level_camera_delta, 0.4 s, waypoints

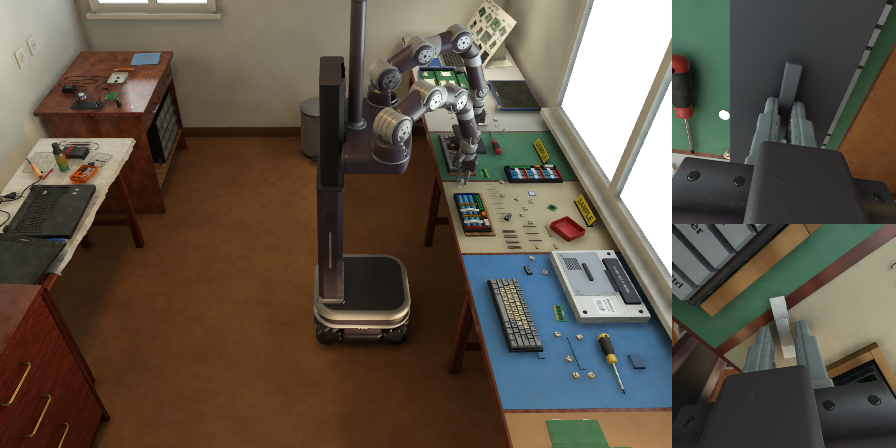R 548 1412 1888, 0 100 0, 90 0 -43, 24. L 606 1321 2104, -1 100 -1, -100 -1 -3, 13. Base. Camera 1435, 0 66 75, 100 0 0

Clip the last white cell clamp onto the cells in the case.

R501506501500500501500 L500500500500500500487 B500500500
